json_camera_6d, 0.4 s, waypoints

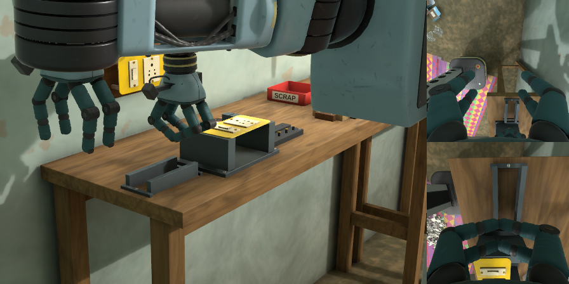R -56 1 1181, 1 95 31, -79 -18 59, 0, tips 19 -5 109, 19 7 110, -19 6 108, -19 -6 108. L -194 -11 915, 0 95 30, -78 -19 59, 75, tips 19 46 131, 19 -45 131, -19 -45 131, -19 45 131. Base. Camera 434, 0 -95 -31
{"right": {"position": [-0.056, 0.001, 1.181], "rotation": [-0.617, 0.254, -0.745, -0.787, -0.182, 0.589], "gripper": 0.000, "thumb": [0.019, -0.005, 0.109], "index": [0.019, 0.007, 0.110], "middle": [-0.019, 0.006, 0.108], "ring": [-0.019, -0.006, 0.108]}, "left": {"position": [-0.194, -0.011, 0.915], "rotation": [-0.620, 0.235, -0.749, -0.784, -0.190, 0.590], "gripper": 0.075, "thumb": [0.019, 0.046, 0.131], "index": [0.019, -0.045, 0.131], "middle": [-0.019, -0.045, 0.131], "ring": [-0.019, 0.045, 0.131]}, "base": [0.000, 0.000, 0.000]}

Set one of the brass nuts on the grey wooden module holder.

{"right": {"position": [-0.093, 0.053, 1.150], "rotation": [-0.614, 0.239, -0.752, -0.789, -0.192, 0.583], "gripper": 0.000, "thumb": [0.019, -0.001, 0.106], "index": [0.019, 0.000, 0.105], "middle": [-0.019, 0.001, 0.104], "ring": [-0.019, 0.000, 0.104]}, "left": {"position": [-0.194, -0.011, 0.915], "rotation": [-0.619, 0.239, -0.748, -0.785, -0.191, 0.589], "gripper": 0.074, "thumb": [0.019, 0.046, 0.131], "index": [0.019, -0.046, 0.131], "middle": [-0.019, -0.046, 0.131], "ring": [-0.019, 0.046, 0.131]}, "base": [0.000, -0.001, -0.001]}
